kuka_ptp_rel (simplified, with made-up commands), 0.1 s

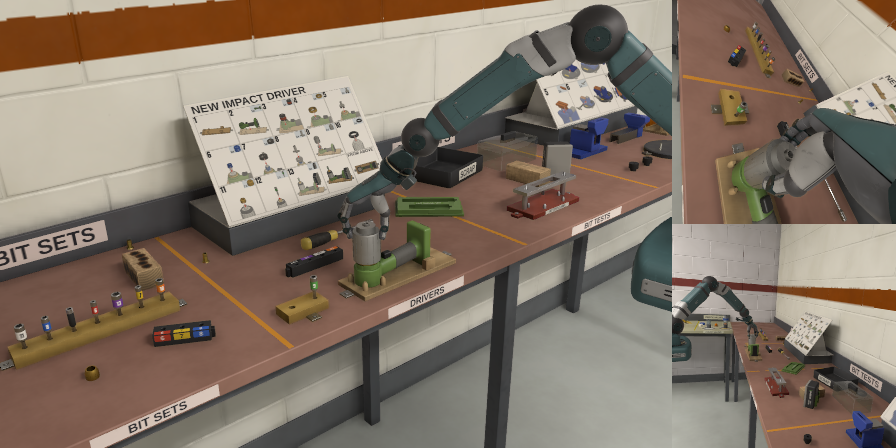R joints -25 39 90 15 -1, 643 294 130, 0 -1 -100, 90 44 -1, 51, tips 14 14 124, 21 80 125, 4 80 125. Torso joints 755. Base. Camera -165 1241 690, 63 -67 -40, -74 -67 -4

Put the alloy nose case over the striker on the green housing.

PTP_REL {A1 -0.07, A2 0.13, A3 0.16, A4 -0.28, A5 0.06}
GRIP(36.1)
